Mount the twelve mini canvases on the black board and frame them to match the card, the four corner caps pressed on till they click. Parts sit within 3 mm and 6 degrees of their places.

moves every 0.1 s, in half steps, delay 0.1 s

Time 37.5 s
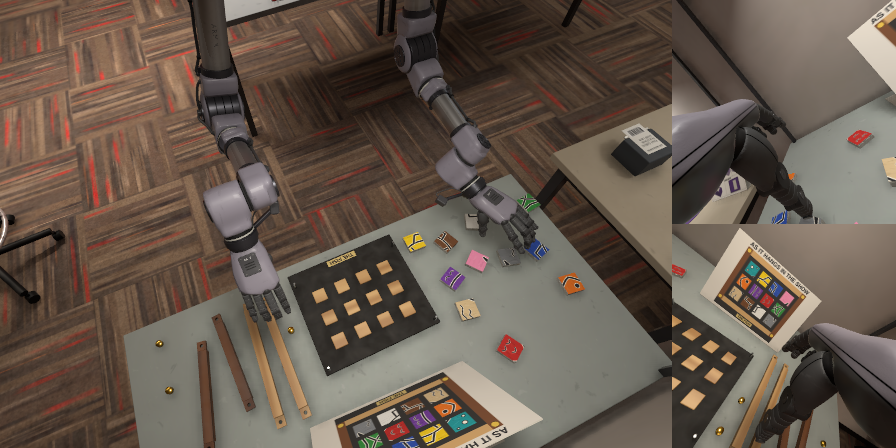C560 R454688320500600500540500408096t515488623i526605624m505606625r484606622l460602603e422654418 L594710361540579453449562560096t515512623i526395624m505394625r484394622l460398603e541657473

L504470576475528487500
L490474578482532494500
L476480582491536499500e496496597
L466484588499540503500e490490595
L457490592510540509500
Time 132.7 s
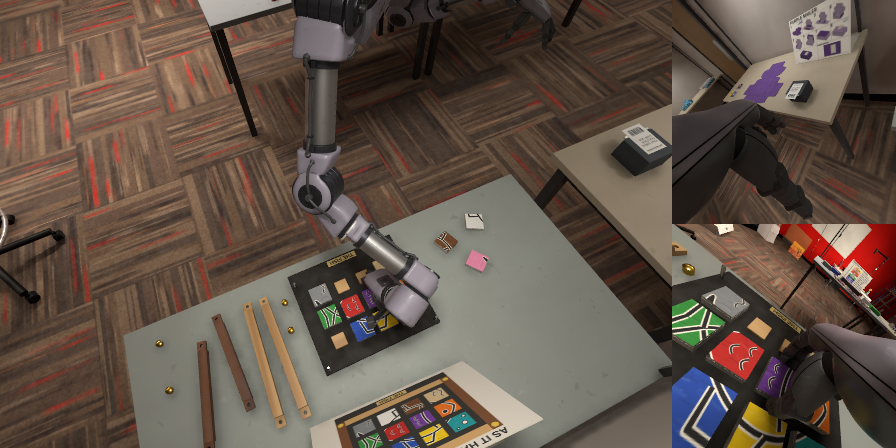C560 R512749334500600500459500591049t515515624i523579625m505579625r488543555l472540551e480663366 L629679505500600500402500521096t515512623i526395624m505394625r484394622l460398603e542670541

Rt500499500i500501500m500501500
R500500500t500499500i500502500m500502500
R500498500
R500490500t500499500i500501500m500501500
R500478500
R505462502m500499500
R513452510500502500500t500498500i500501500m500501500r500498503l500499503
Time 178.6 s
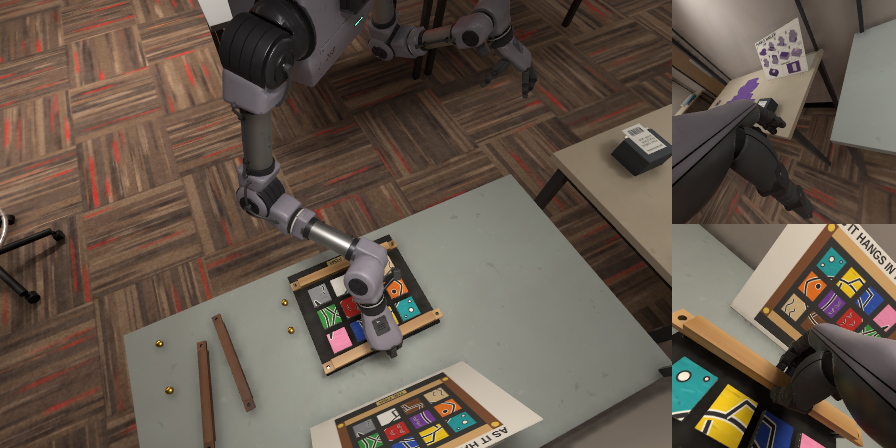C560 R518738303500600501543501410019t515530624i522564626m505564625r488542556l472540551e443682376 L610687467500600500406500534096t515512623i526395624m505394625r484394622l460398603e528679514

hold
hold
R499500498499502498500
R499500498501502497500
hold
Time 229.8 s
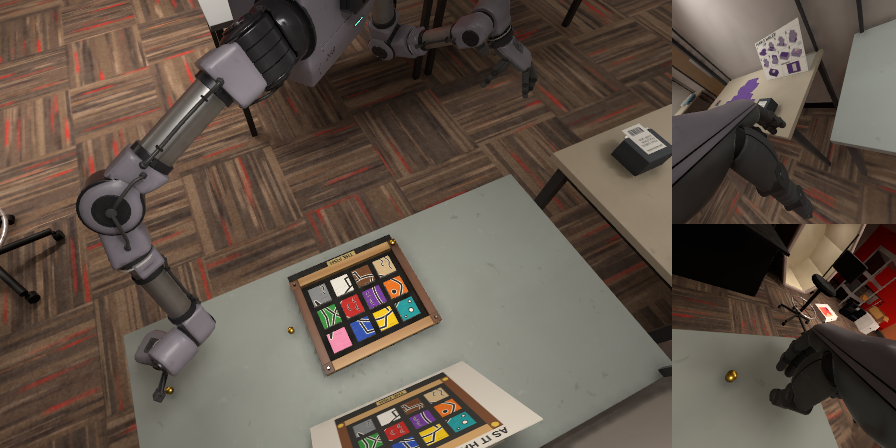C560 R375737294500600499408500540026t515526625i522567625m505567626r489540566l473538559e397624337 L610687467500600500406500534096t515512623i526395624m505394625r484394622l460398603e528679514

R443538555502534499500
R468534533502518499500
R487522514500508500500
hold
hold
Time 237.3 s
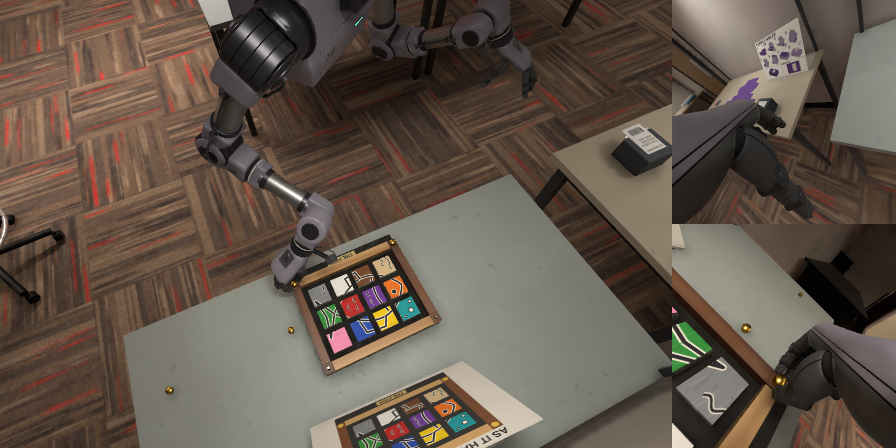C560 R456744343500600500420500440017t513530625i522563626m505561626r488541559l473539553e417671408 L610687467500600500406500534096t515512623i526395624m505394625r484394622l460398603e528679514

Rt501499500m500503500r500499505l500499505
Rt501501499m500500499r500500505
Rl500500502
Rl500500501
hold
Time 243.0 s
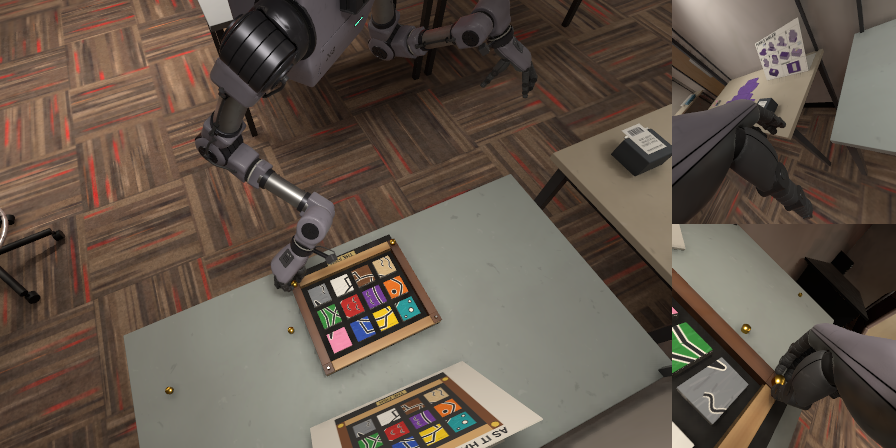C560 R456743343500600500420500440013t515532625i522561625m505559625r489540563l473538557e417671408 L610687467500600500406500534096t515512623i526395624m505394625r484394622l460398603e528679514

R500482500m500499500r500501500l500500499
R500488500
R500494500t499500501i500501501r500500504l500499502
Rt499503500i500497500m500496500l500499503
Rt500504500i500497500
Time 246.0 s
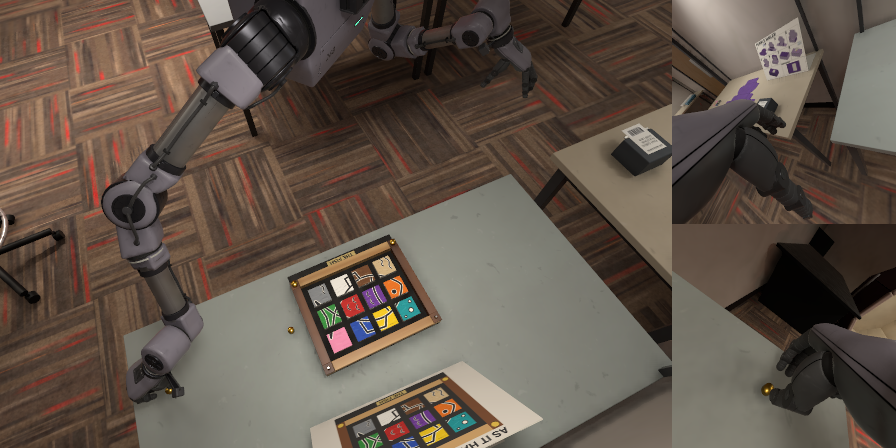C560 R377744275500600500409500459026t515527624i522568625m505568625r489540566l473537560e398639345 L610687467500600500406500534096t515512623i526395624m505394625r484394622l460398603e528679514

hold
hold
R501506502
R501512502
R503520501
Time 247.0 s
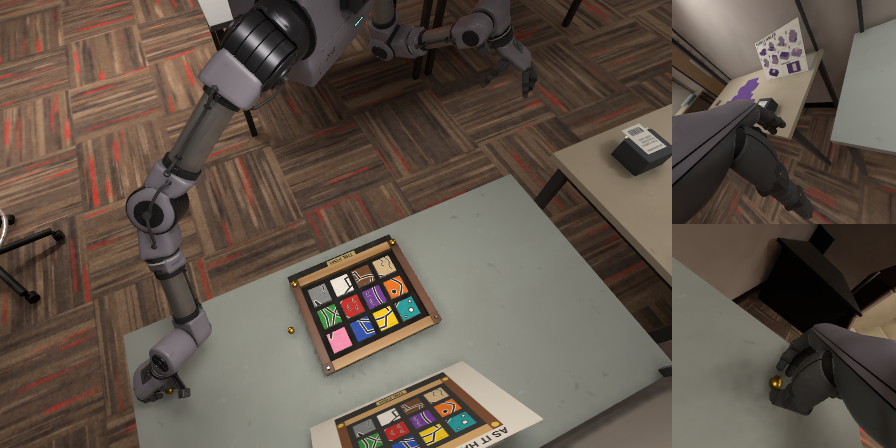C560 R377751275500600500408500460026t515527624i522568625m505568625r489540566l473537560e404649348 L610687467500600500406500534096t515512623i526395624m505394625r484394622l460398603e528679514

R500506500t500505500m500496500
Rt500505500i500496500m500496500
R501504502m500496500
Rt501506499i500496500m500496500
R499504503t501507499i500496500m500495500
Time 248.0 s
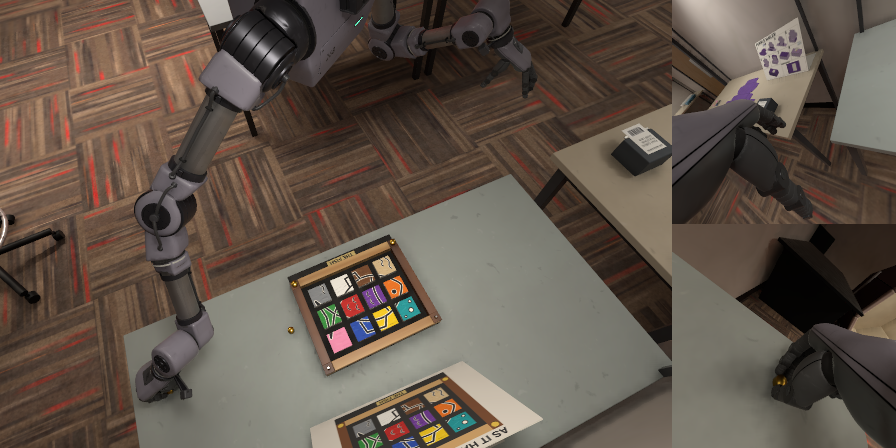C560 R378753275500600500408500460012t514533624i522561625m505560625r489540565l473537559e406651348 L610688467500600500406500534096t515512623i526395624m505394625r484394622l460398603e528679514

Ri500497499r500500497
R499494503r500500497l500500498
R501482502r500500497l500500498
R508460499498496501500
R525440498500490500500
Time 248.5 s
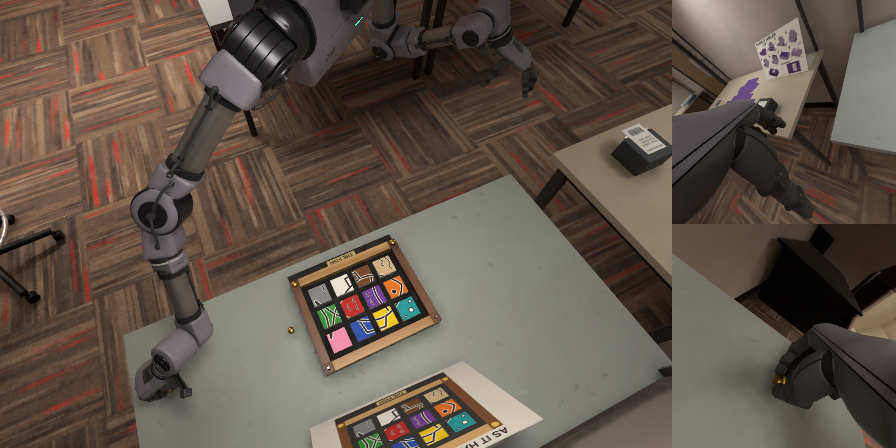C560 R378751275500600500408500460011t514534625i522561625m505560625r489540561l473537556e404649348 L610687467500600500406500534096t515512623i526395624m505394625r484394622l460398603e528679514

R554438505500478500500t501506498r500501499l500501499
R585448512502468499500
R612472518504460498500
R629490517502454499500
R638498518502450499500
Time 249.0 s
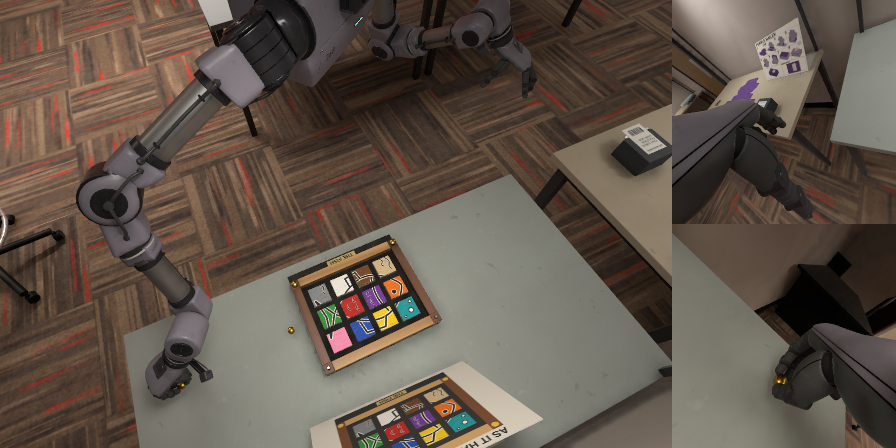C560 R395738277499600500420499440011t515534624i522561625m505560625r488541559l473538554e395626341 L610688466500600500406500534096t515512623i526395624m505394625r484394622l460398603e528679514

R636500518501450497500
R635500517499450498500
R633502516499450498500
R631502516502450499500t500505499l500501499
R633500516502450499500
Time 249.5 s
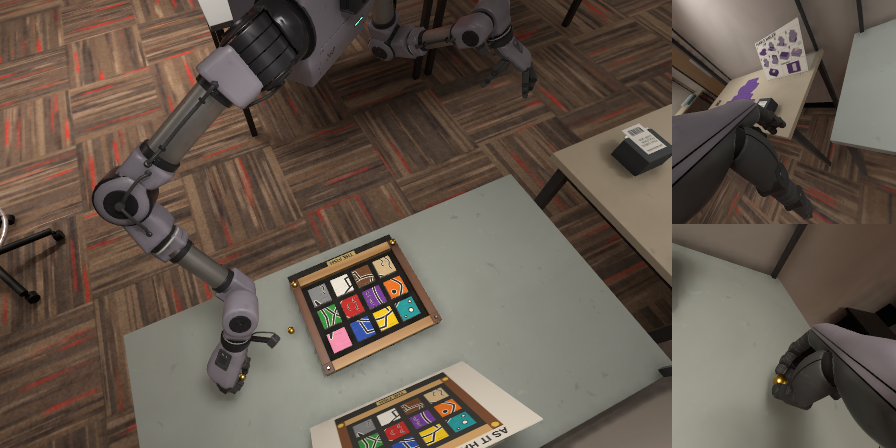C560 R432737282499600500457500410011t515534624i522561625m505560625r488541559l473538554e396637347 L610687467500600500406500534096t515512623i526395624m505394625r484394622l460398603e528679514

R634500515499450498500
R631500516499452498500
R624500515499454498500
R609502512499460498500
R580508510500470500500
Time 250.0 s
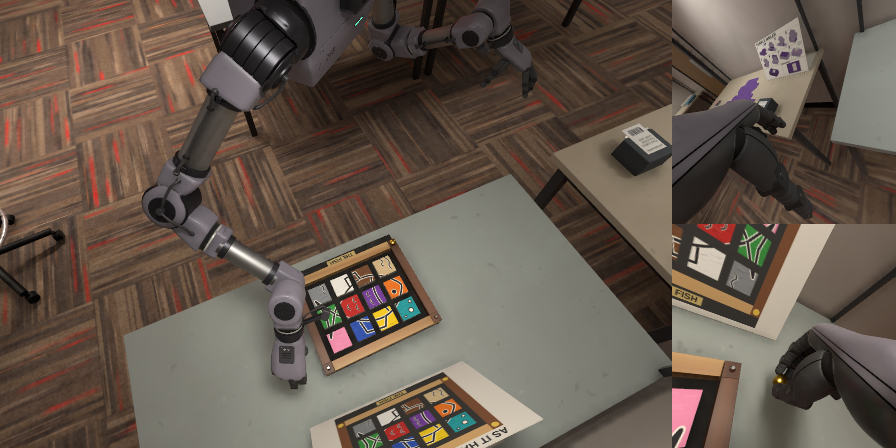C560 R468737286500600500501500400012t514534624i522561625m505560625r488541559l472539553e407657356 L610687467500600500406500534096t515512623i526395624m505394625r484394622l460398603e528679514

R553514508500478500500
R526516504
R507514501
R500508500
hold
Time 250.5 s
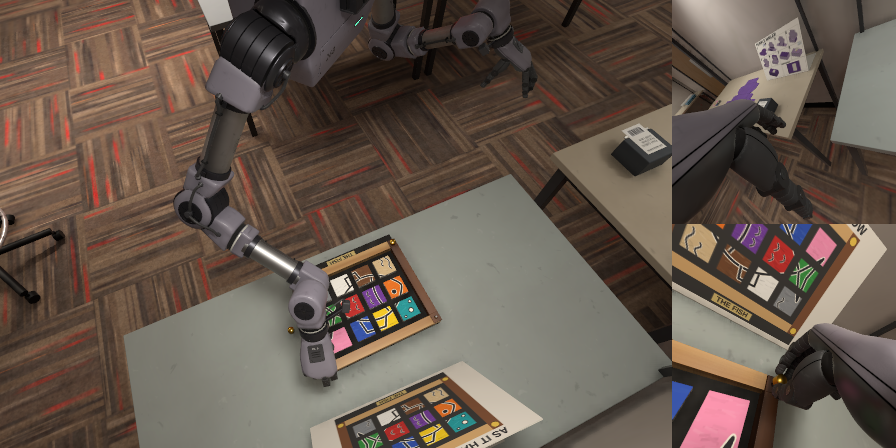C560 R481741287499600500518500402012t514534624i522561625m505560625r488541559l472539553e416667361 L610687467500600500406500534096t515512623i526395624m505394625r484394622l460398603e528679514

Rt500506499i500498500m500496498
hold
hold
R500502500500498500500
hold
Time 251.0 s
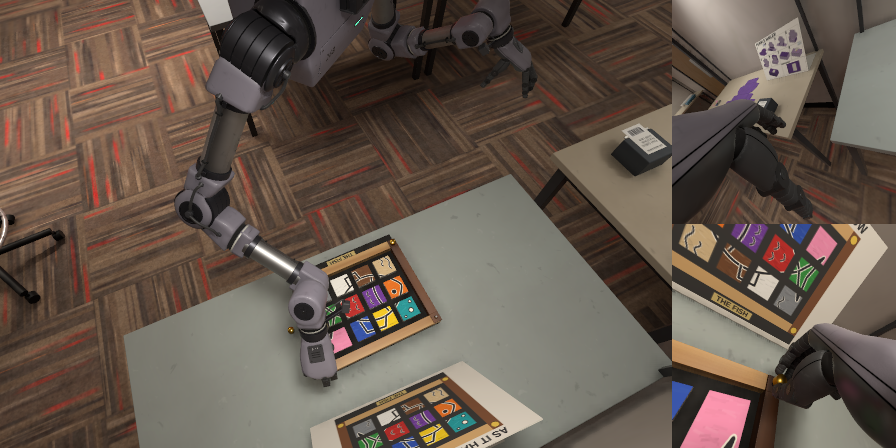C560 R481741287500600500518500402012t514534625i522561625m505560625r488541559l472539553e416667361 L610687467500600500406500534096t515512623i526395624m505394625r484394622l460398603e528679514

R498504501
R498508501501500497500
R500510500
R500510500
R500508500
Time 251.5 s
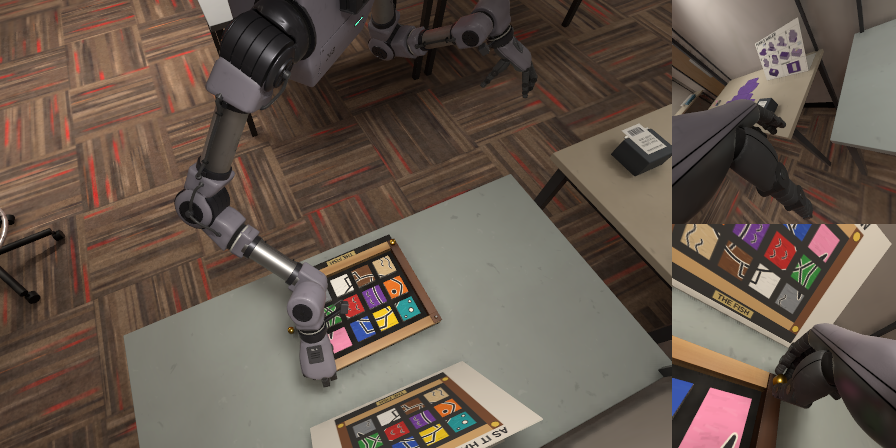C560 R481743287501600500519500402012t514534625i522561625m505560625r488541559l472539553e417667362 L610687467500600500406500534096t515512623i526395624m505394625r484394622l460398603e528679514

R500506500
hold
hold
Rt500504498m500498499
Rt500502500i500499500m500499500
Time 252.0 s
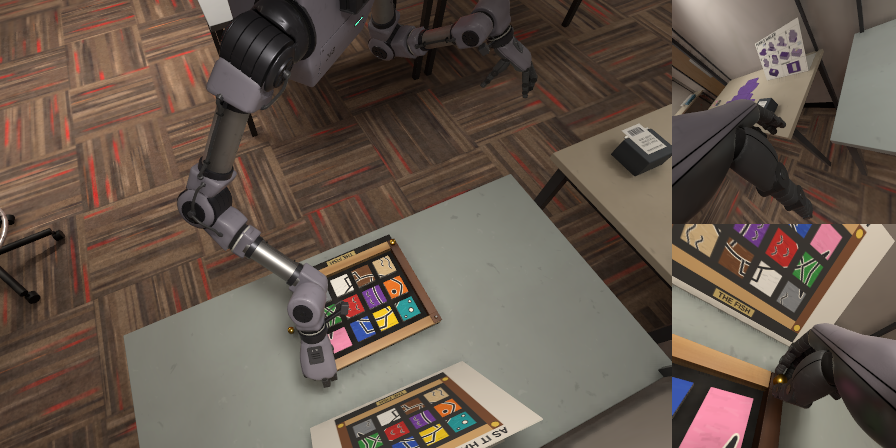C560 R481744287501600500519500402011t514534625i522561625m505560625r488541559l472539553e417668362 L610687467500600500406500534096t515512623i526395624m505394625r484394622l460398603e528679514

R500500500t500499500i500501500m500501500
hold
Rt500499500i500502500m500501500
Rt500499500m500501500
Rt500497500i500503500m500503500
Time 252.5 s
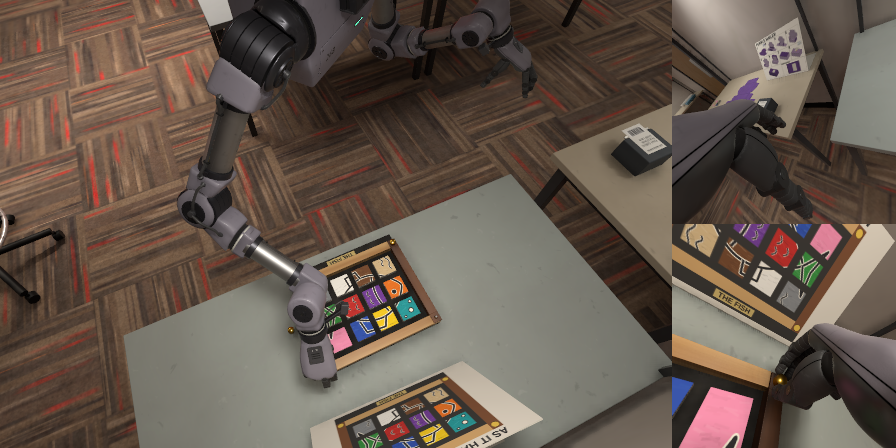C560 R481744287501600500519500402015t514532625i522562625m505561625r488541559l472539553e417668362 L610687467500600500406500534096t515512623i526395624m505394625r484394622l460398603e528679514

Rt500496500i500503500m500504500
Rt501496500i500502500m500503500r500499502l500499502
Rt501498499m500501500r500499504l500499504
Rt501500499r500499505l500499504
R499500498r500500505l500499504
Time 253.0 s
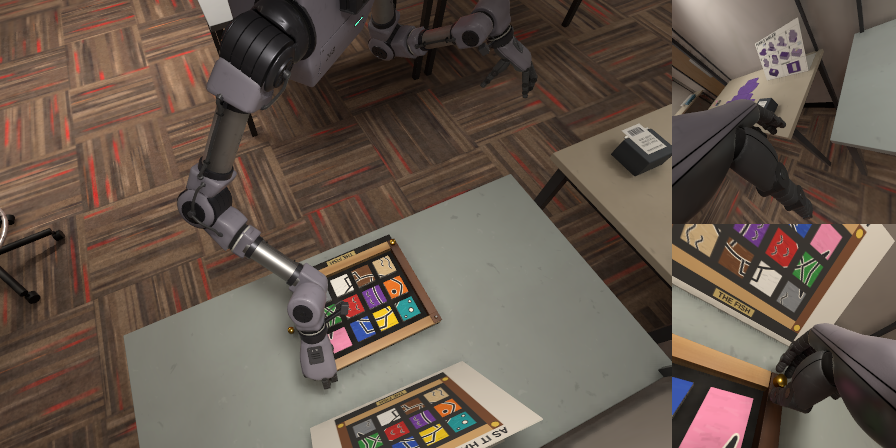C560 R481744287501600500519500402022t514528625i522565625m505565625r489540562l473538556e417668362 L610687467500600500406500534096t515512623i526395624m505394625r484394622l460398603e528679514

R499502498r500500503
Rr500500502
R500496500l500500501
R500484500
R500476500
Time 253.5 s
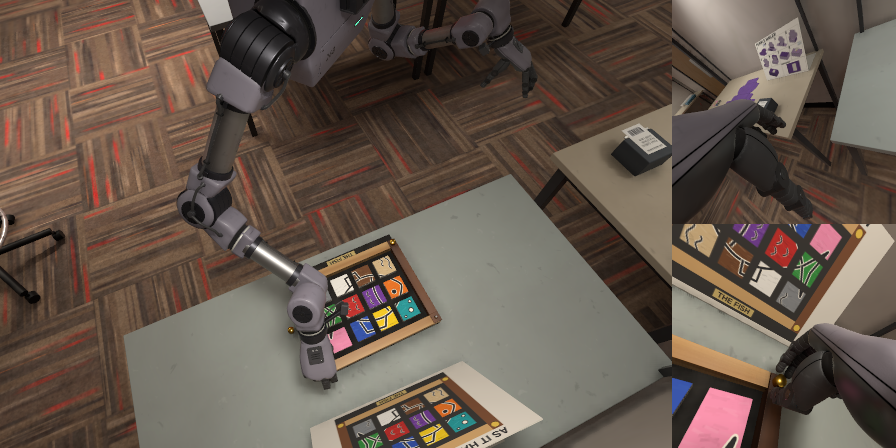C560 R481742287501600500519500402021t515529624i522565625m505565625r489540566l473538559e416667361 L610687467500600500406500534096t515512623i526395624m505394625r484394622l460398603e528679514

R500484500
R500494500
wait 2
Rt500501500i500498500m500499500
Rt500504500i500495500m500495500
hold
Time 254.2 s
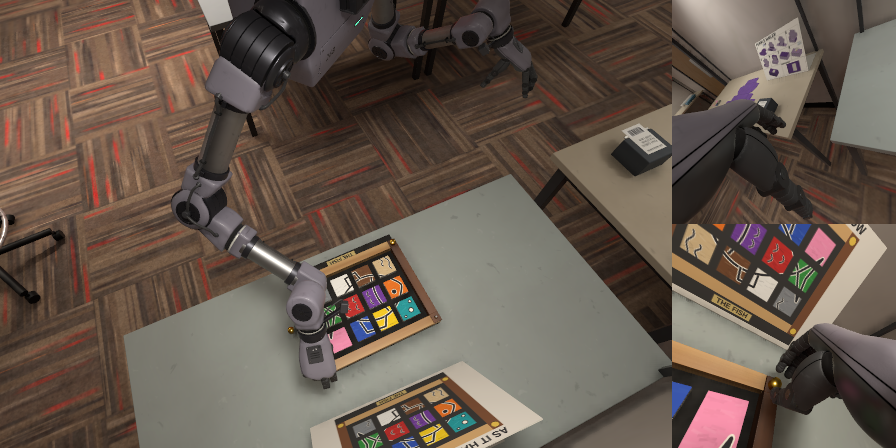C560 R481740287501600500519500402019t515530624i522563625m505563625r489540566l473538559e415666360 L610687467500600500406500534096t515512623i526395624m505394625r484394622l460398603e528679514

Rt500504500i500495500m500495500
Rt500504500i500495500m500495500
Ri500495500m500495500
Rt500504500i499494500m500495500
Rt500504500i499494500m500495500
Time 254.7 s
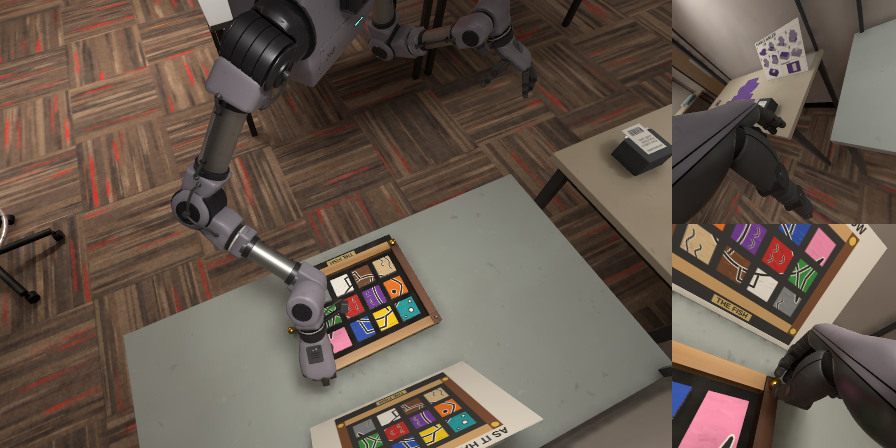C560 R481740287501600500519500402005t515535624i521556626m505555625r489540566l473538559e415666360 L610687467500600500406500534096t515512623i526395624m505394625r484394622l460398603e528679514

Rt500504500m500495500
Rt500504500
Rt500504500
Rt500504500
Rt501504499i500497499m500498499
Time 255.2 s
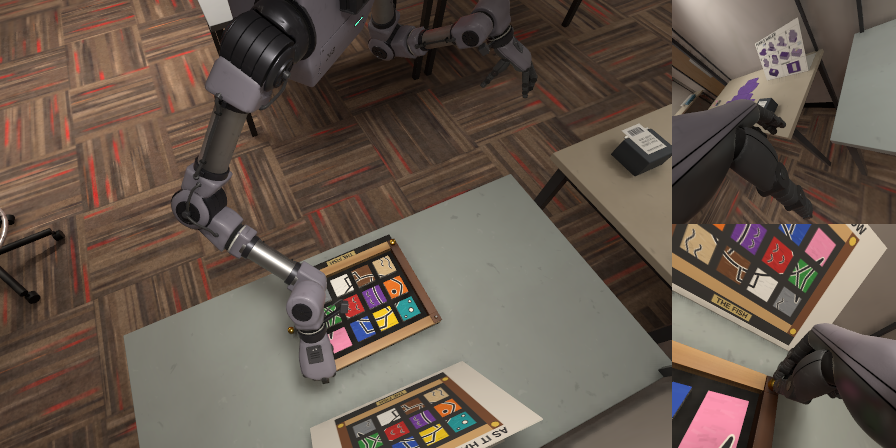C560 R481740287501600500519500402000t515540624i521552626m505551625r489540566l473538559e415666360 L610687467500600500406500534096t515512623i526395624m505394625r484394622l460398603e528679514

R500502500t502513495i499492497m500493497r500500498l500500498
Rt503524489i499486494m500488493r500500497
Rt504530484i499483492m500486491l500500497
R500502500r500500497
R500506500m500488493r500500497l500500498
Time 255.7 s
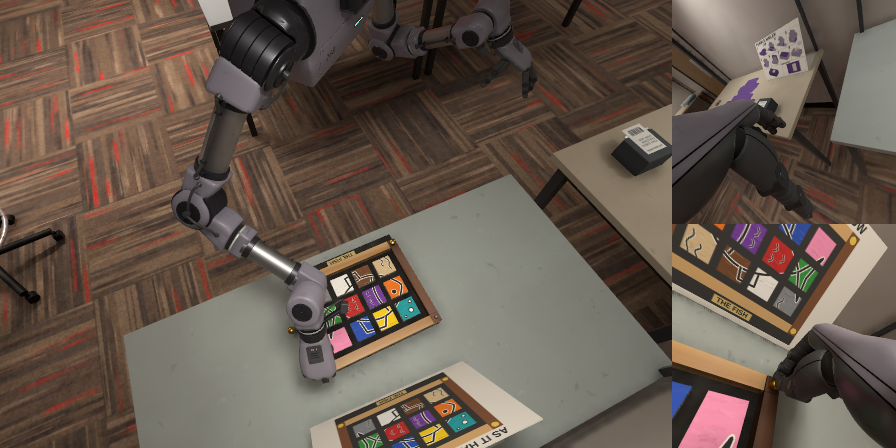C560 R481740287501600500519500402000t515545623i521551626m505547623r489540563l473538556e415666360 L610687467500600500406500534096t515512623i526395624m505394625r484394622l460398603e528679514

R500510500t504524488i499483493m500489494l500500498
R498512501t503519492i499485495m500491496r500500497l500500498
R498512501t502513495i499488496m500494497l500501498
Rt502508497i499491497m500496498r500501499
R499512503t501504498i500495498m500499499l500501500
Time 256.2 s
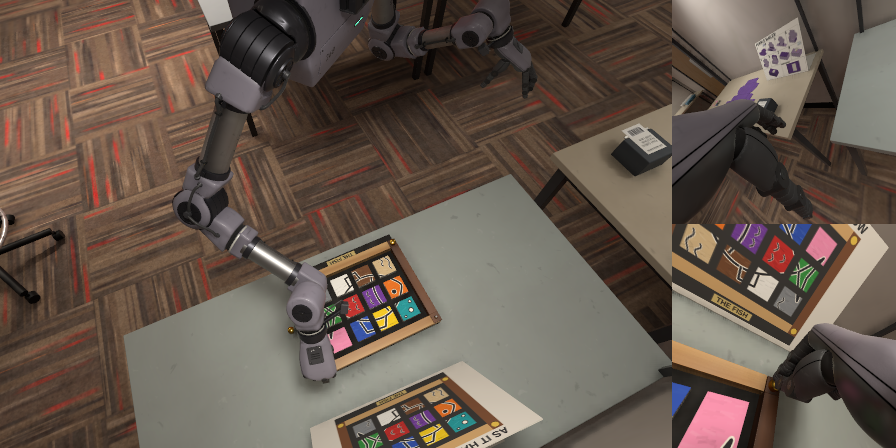C560 R481741287501600500519500402000t514542624i521550625m505546624r489540559l473538554e416666361 L610688466500600500406500534096t515512623i526395624m505394625r484394622l460398603e528679514

Rr500501502l500500501
Rt501506498l500500502
Rr500500502
R497506503t501502499i500501500m500504501r500499502l500500502
R497504503t501495501i501508502m500511502r500499504l500499503
R499504503t501490501i501514502m500515502r500499505l500499504
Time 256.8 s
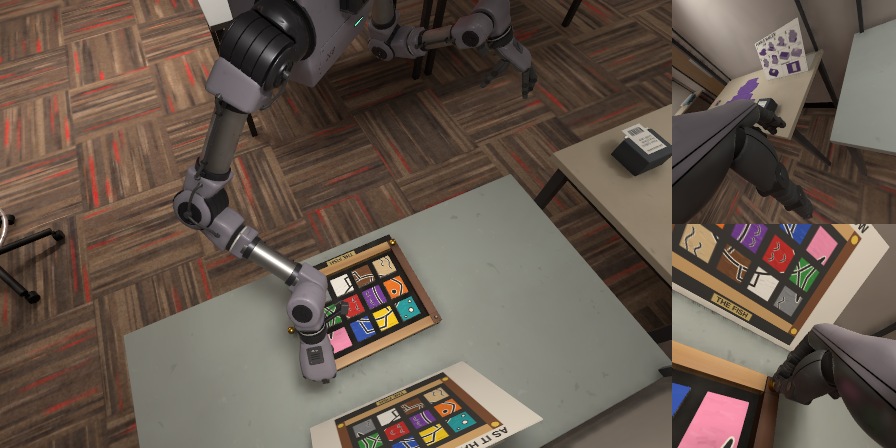C560 R481741287501600500519500402000t515541623i521549625m505547623r489541562l473538556e416666360 L610688466500600500406500534096t515512623i526395624m505394625r484394622l460398603e528679514

R501506502i501513501m500515502
R500510500i501514500m500513502
R498512501t500504500i500499498m500498500
R500510500t500507500
R500508500t500505500i500498499m500495500
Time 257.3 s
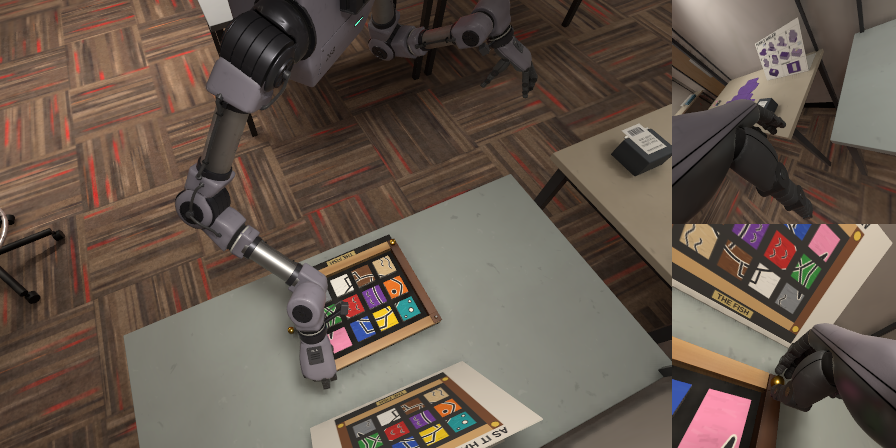C560 R481743287501600500519500402016t515532625i522562626m505564626r489540566l473538560e416667361 L610687467500600500406500534096t515512623i526395624m505394625r484394622l460398603e528679514

R500506500t500501499i500499499m500495500
Rt500507498i500496499m500499500r500500499l500500499
Rm500499499r500500498l500500498
Rm500500499r500500497
R498498501l500500498
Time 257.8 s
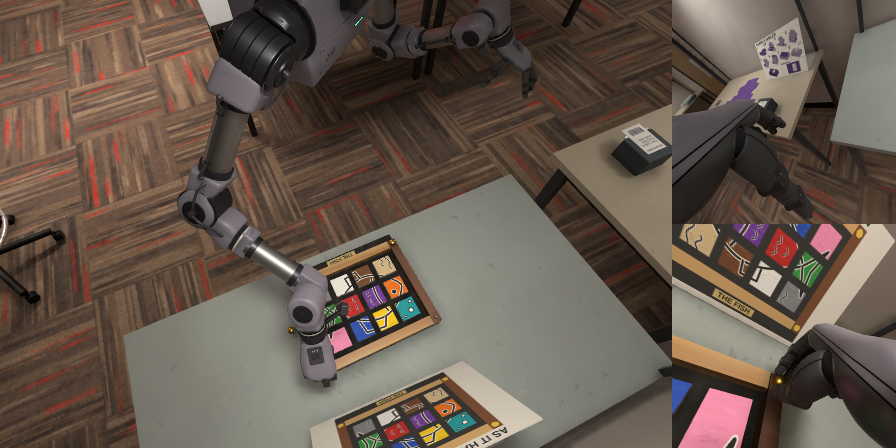C560 R481744287501600500519500402012t515533625i522559626m505559626r489540565l473538558e417668362 L610687467500600500406500534096t515512623i526395624m505394625r484394622l460398603e528679514

R500492500
R500484500
R499478498
R499480498
R500488500r500501499
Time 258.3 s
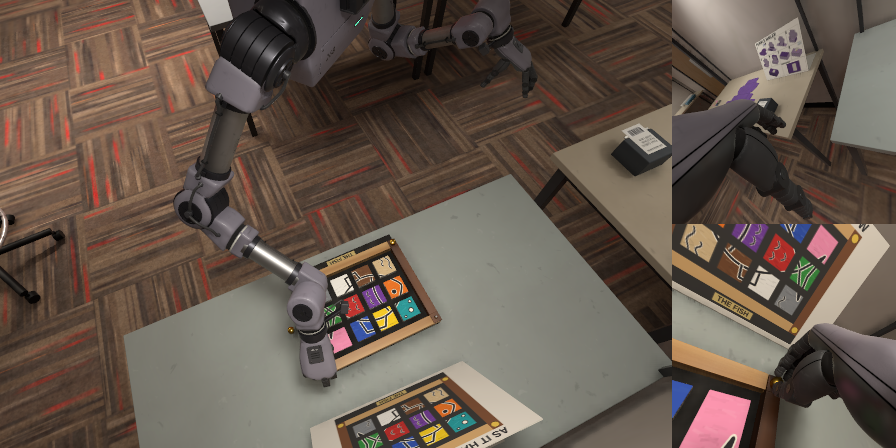C560 R481741287501600500518500402005t515538624i521557625m505559625r489540563l473538557e415666360 L610687467500600500406500534096t515512623i526395624m505394625r484394622l460398603e528679514

R501494502i500499500m500499500
Rt500500501i500497500m500497500r500500503l500500503
Rt500502501i500496500m500495500
Rt500503501i500496500m500495500
R498500501t500497500i500504500m500501500
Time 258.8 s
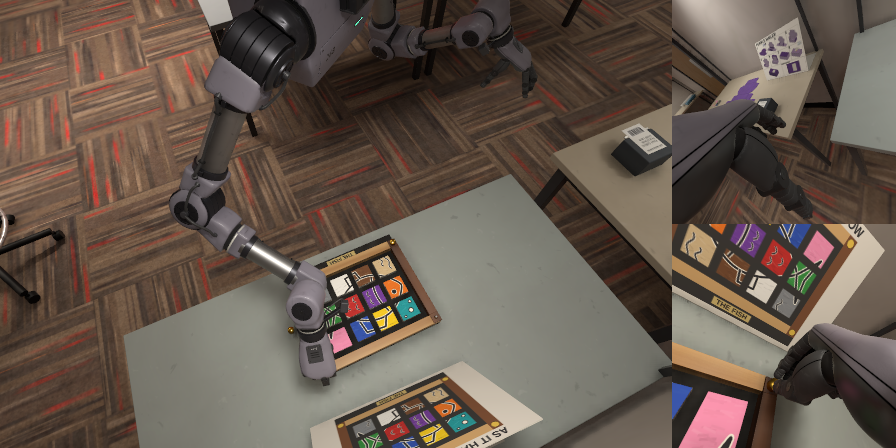C560 R481739287501600500519500402001t515539624i521554625m505556625r489540565l473537559e414665360 L610687467500600500406500534096t515512623i526395624m505394625r484394622l460398603e528679514

R495496504t500493500i501510501m500506500
R488490512500504500500t500489499i501511500m500510500
R468490531500510500500t500489500i501511500m500511500
R444494552501516502500t500492500
R424500571501524502500
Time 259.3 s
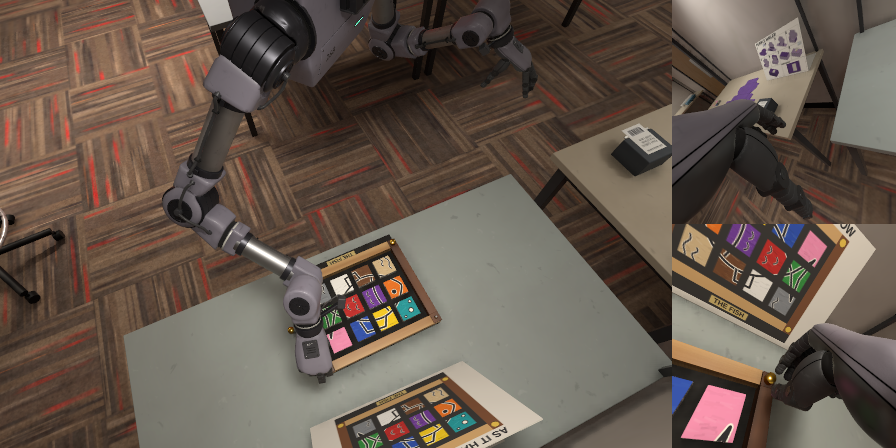C560 R477737290501600500515500401017t515531624i522563626m505563625r489540566l473538560e410662361 L610687466500600500406500534096t515512623i526395624m505394625r484394622l460398603e528679514

R413504582500528500500
R422520577500524500500
R437534561502520499500
R461534541502514499500
R479524522
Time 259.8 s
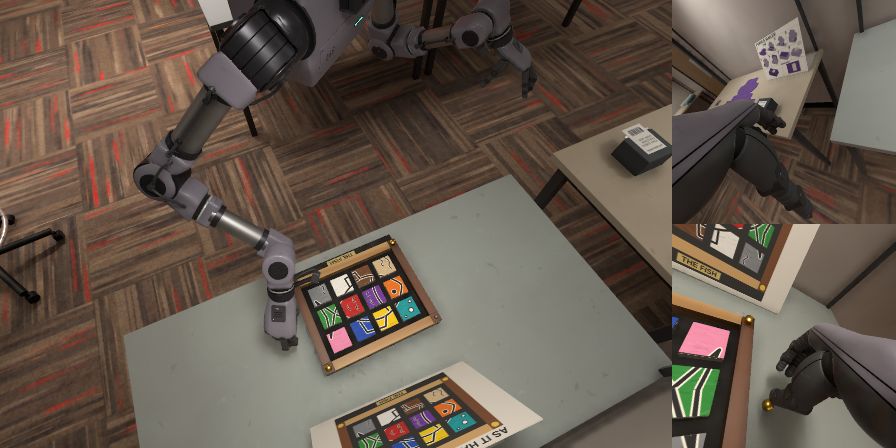C560 R457741310501600500493500400026t515526625i522567625m505567625r489540566l473538560e397655374 L610687467500600500406500534096t515512623i526395624m505394625r484394622l460398603e528679514

R492512508500502500500
R498504501
hold
hold
hold
hold
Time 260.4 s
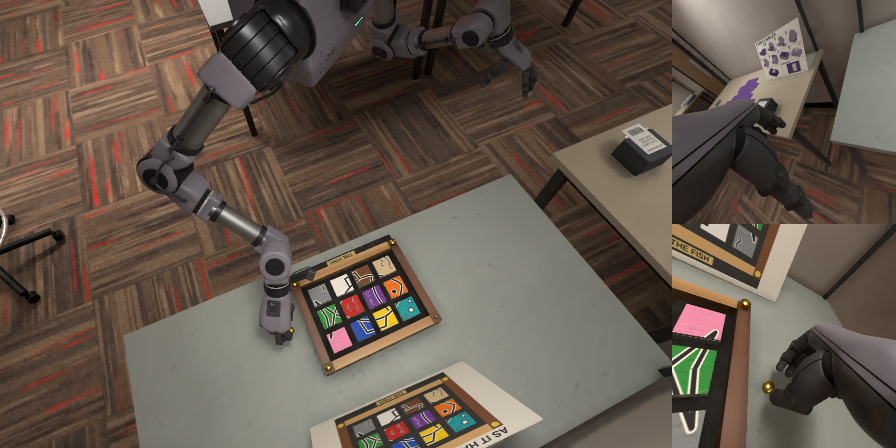C560 R454744313501600500490500401026t515526625i522567625m505567625r489540566l473538560e397656377 L610687467500600500406500534096t515512623i526395624m505394625r484394622l460398603e528679514

R501500497
hold
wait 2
R500504500
R500510500
R498518501
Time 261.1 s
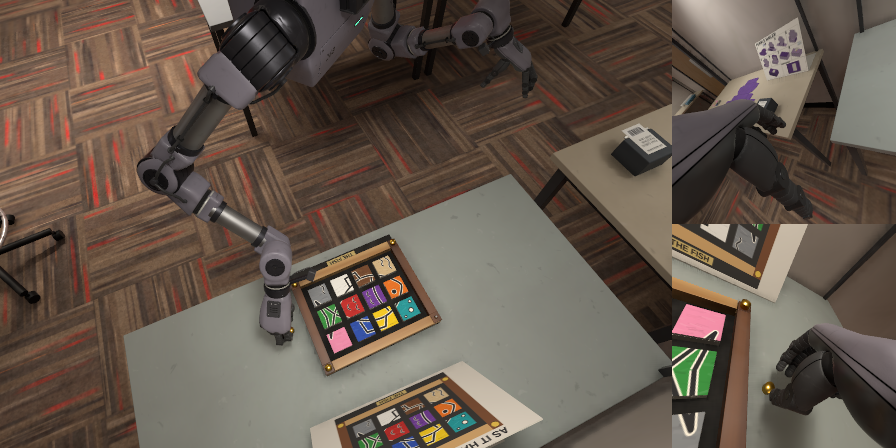C560 R454745312501600500490500401026t515526625i522567625m505567625r489540566l473538560e397657378 L610687467500600500406500534096t515512623i526395624m505394625r484394622l460398603e528679514

R498526501499502503500
R501528502
R503526501500500500500t500503500i500498500m500499500
R498522501t500506500i499495500m500495500
R498514501
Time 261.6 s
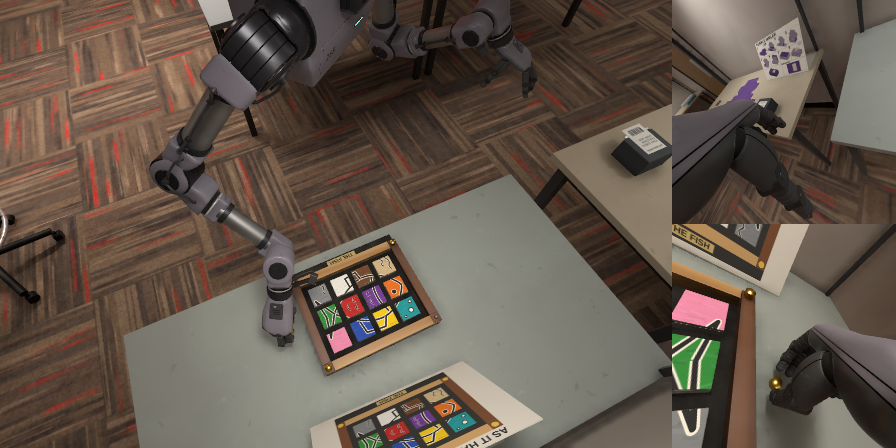C560 R454751313500600500489500401025t515527625i522567625m505567625r489540566l473538560e401661380 L610687467500600500406500534096t515512623i526395624m505394625r484394622l460398603e528679514

R500506500t500505500i499494500m500495500
Rt500505500i499494500m500495500
Rt500505500i499494500m500495500
Rt500500499i500499499m500495500
Ri500500499m500497500
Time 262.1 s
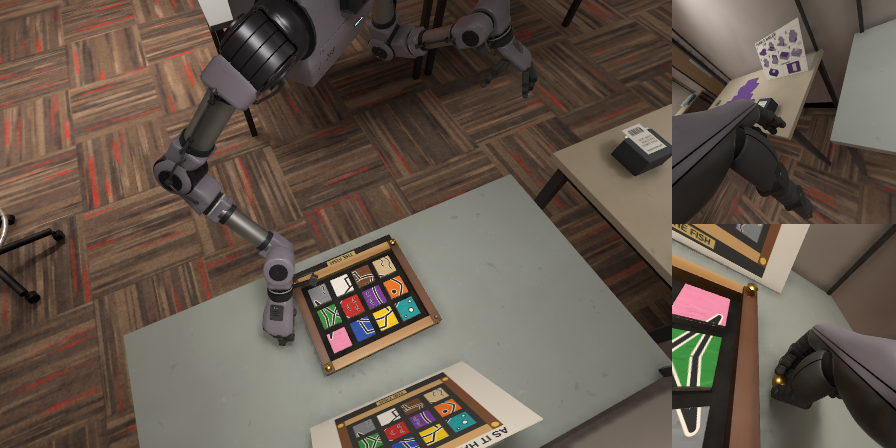C560 R454753312500600500489500401013t514532625i522560626m505560625r489540566l473538560e402662381 L610687467500600500406500534096t515512623i526395624m505394625r484394622l460398603e528679514

Rt501508498i500495498m500499499r500500499l500500499
Rt501511498i499494499m500499499r500500497l500500497
Rt501509498m500500499
Rt501507498m500499499r500500497
Rm500498499r500501498l500501498
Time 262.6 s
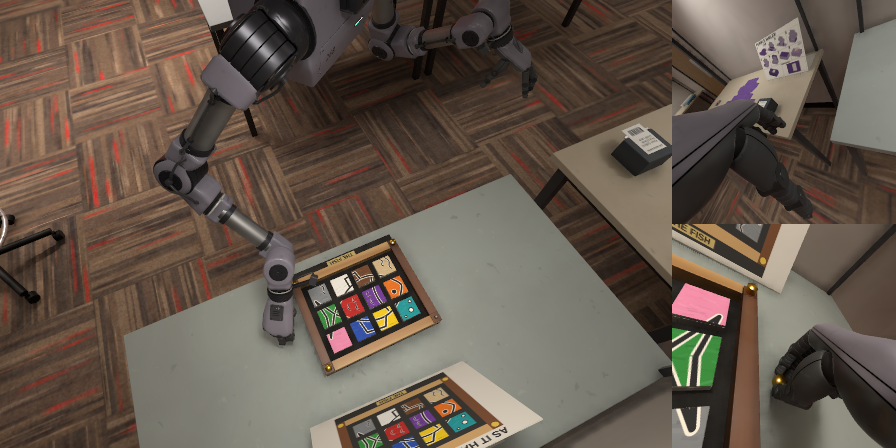C560 R454753313500600500489500401011t514533625i522560626m505559625r489540564l473538557e402662381 L610687467500600500406500534096t515512623i526395624m505394625r484394622l460398603e528679514

Rr500501498
R500492500
R500480500
R500458500
R506442500500498500500r500500499l500500499
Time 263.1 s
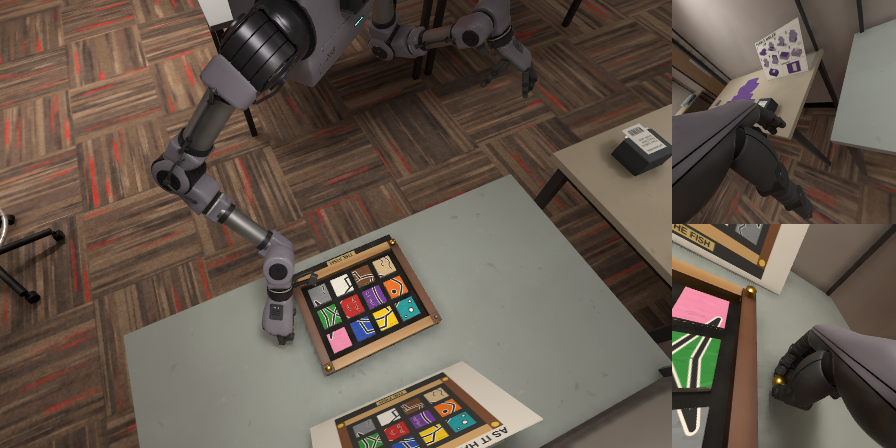C560 R454751313500600500489500401011t514533624i522560626m505559625r488541561l473539555e401661380 L610687467500600500406500534096t515512623i526395624m505394625r484394622l460398603e528679514

R526438500500494500500
R549450503500488500500t502508498
R583470506500478500500r500500499l500500499
R610490508502472499500
R628498509502468499500
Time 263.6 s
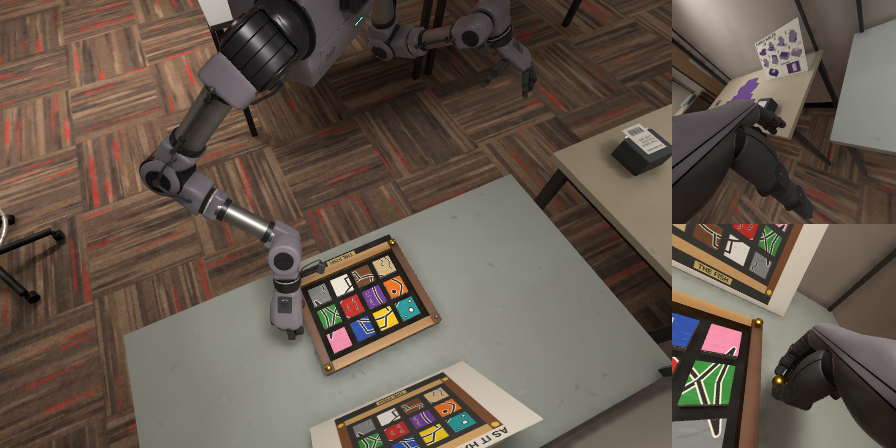C560 R468737313500600500502500400011t514533625i522560626m505559625r488541560l473539554e404663380 L609688467500600500406500534096t515512623i526395624m505394625r484394622l460398603e528679514

R631500507500466500500
R634500508500464500500
R634498508500464500500
R636498508500464500500
R636500508499466498500
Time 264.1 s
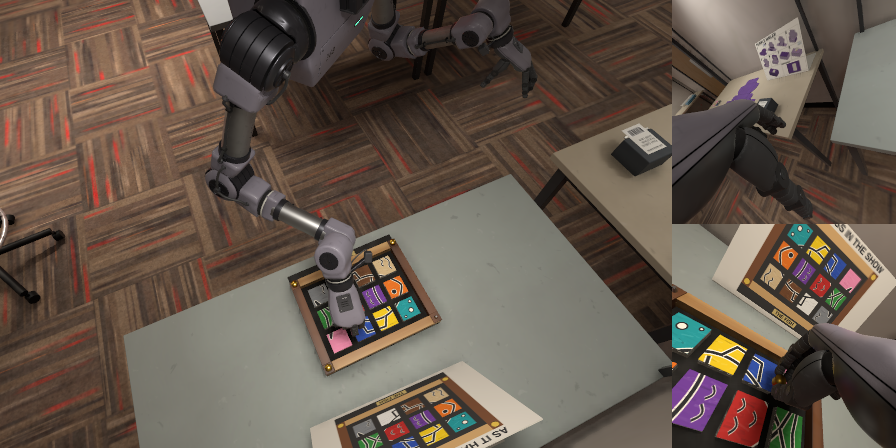C560 R501737315499600500531500405011t515533625i522560626m505559625r488541560l473539554e428678387 L610687467500600500406500534096t515512623i526395624m505394625r484394622l460398603e528679514

R634500508499466498500
R634500508500464500500
R627498507500466500500
R612500507499472498500
R583506506499478498500
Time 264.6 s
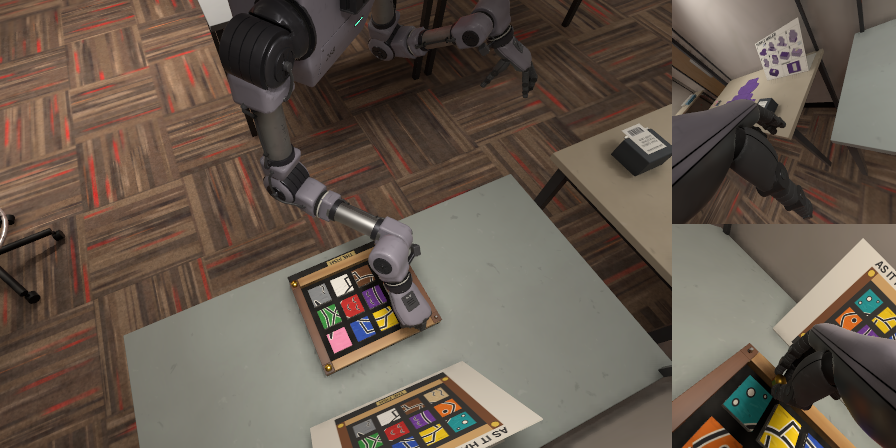C560 R538737317499600500560500420011t515533625i522560626m505559625r488541560l473539554e460684388 L610687467500600500406500534096t515512623i526395624m505394625r484394622l460398603e528679514

R554512503500486500500
R527516502502492499500
R509514501
R498510501
hold
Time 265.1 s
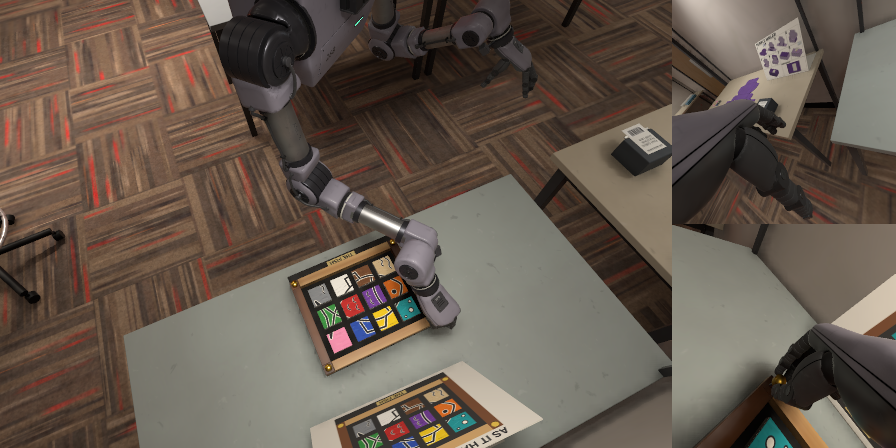C560 R552740318500600500570501429011t515533625i522560626m505559625r488541560l473539554e472683386 L610687467500600500406500534096t515512623i526395624m505394625r484394622l460398603e528679514

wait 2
R499500498
R501502497
R501504497497502499500
R499508498
R498512501500500500500
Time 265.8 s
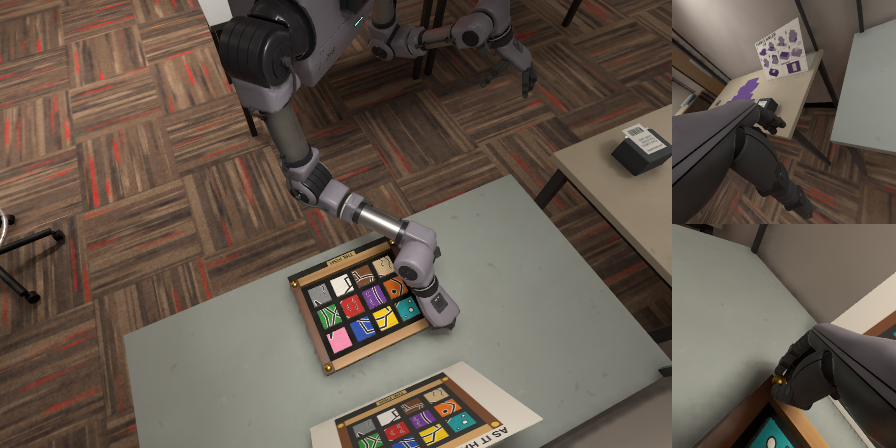C560 R552741318500600499569499428011t515533625i522560626m505559625r488541560l473539554e472683386 L610687467500600500406500534096t515512623i526395624m505394625r484394622l460398603e528679514

R500512500
R502508499
R500506500
hold
Rt500508498i499494498m500498499r500501499
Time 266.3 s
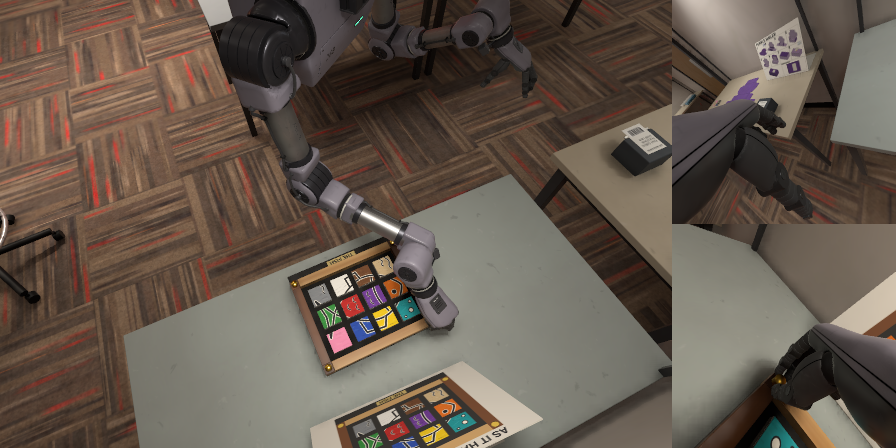C560 R552743318500600499569499428011t515533625i522560626m505558625r488541560l473539554e472683385 L610687467500600500406500534096t515512623i526395624m505394625r484394622l460398603e528679514

hold
hold
Rt501504499i500497499m500499499
Rt501500500i500501500m500500501r500499501
Rm500501500
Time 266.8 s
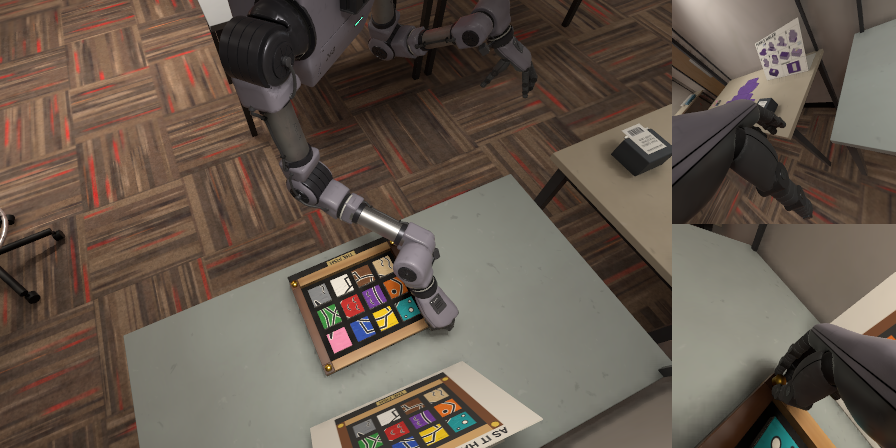C560 R552743318500600499569499428012t514532625i522560626m505558625r488542559l473539554e472683385 L610687467500600500406500534096t515512623i526395624m505394625r484394622l460398603e528679514

Rt500499500i500501500m500501500
Rt500499500i500501500m500502500
Rt500499500i500502500m500502500
Rt500496500i500504500m500505500
Rm500504500
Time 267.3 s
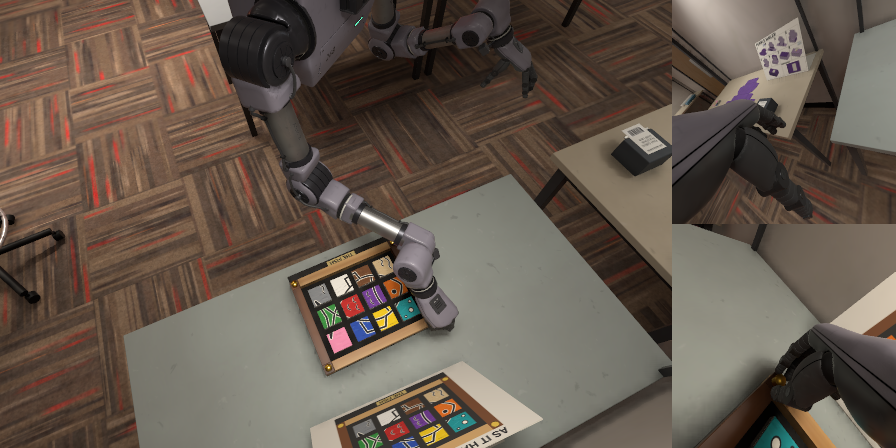C560 R552744318500600499569500428017t514530625i522563626m505561625r488541560l473539554e472683385 L610687467500600500406500534096t515512623i526395624m505394625r484394622l460398603e528679514

Rt500498500i500504500r500500502l500500502
Ri500501499r500499504l500499503
Rr500499505l500499504
R500502500t501501499l500499503
Rr500500503l500500503
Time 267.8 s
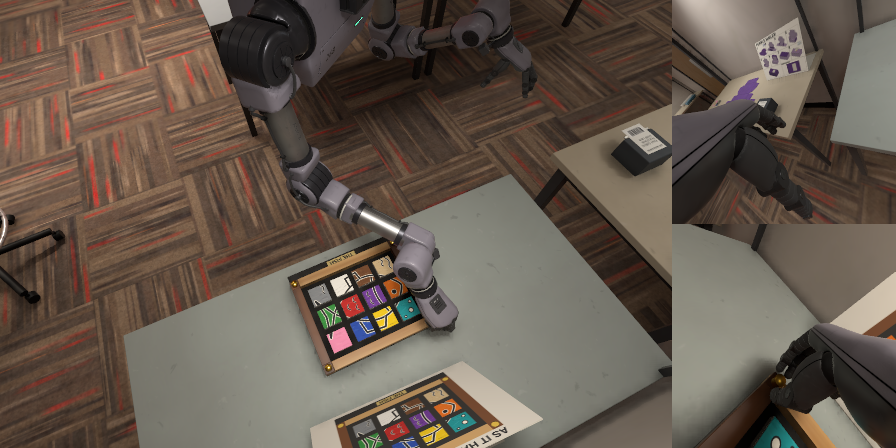C560 R552744318500600499569500428022t514528625i522565625m505564625r489540564l473538558e472683385 L610687467500600500406500534096t515512623i526395624m505394625r484394622l460398603e528679514

R500500500t501501500
R500490500
R500478500
R501478502
hold
